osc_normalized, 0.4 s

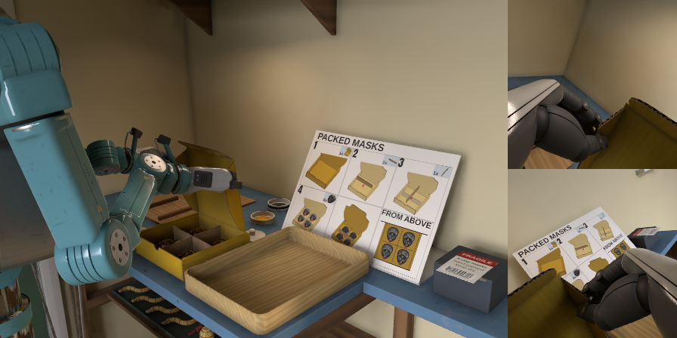R 516 -107 203, 80 43 -42, 48 -88 0, 0, tips 16 39 124, 24 55 126, 5 53 125. L 516 99 202, 79 -44 -43, -49 -87 0, 0, tips 16 -39 124, 24 -55 126, 6 -53 126. Base. Camera -192 -974 571, 64 71 -29, 73 -68 -3

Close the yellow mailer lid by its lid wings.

[-0.015, 0.053, -0.001, 0.000, 0.000, 0.000, 0.91, -0.004, -0.070, 0.018, 0.011, 0.074, 0.019, 0.001, 0.048, 0.018, -0.016, -0.053, -0.002, 0.000, 0.000, 0.000, 0.91, 0.007, 0.067, 0.020, 0.006, -0.055, 0.016, -0.001, -0.066, 0.027, 0.000, 0.000, 0.000]
